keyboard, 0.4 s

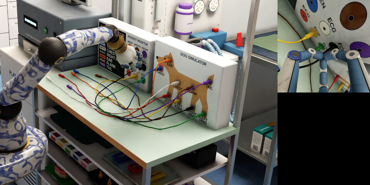R 30 727 1913, 48 76 44, 86 -32 -40, 3, tips 0 -10 134, 7 4 131, -10 5 134. Base. Camera 842, 2 40 92, 100 -5 0

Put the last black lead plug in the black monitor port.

> f2 s1 i4 e2 l5 z7 thumb 0 -4 1 index 3 2 1 middle -2 2 1
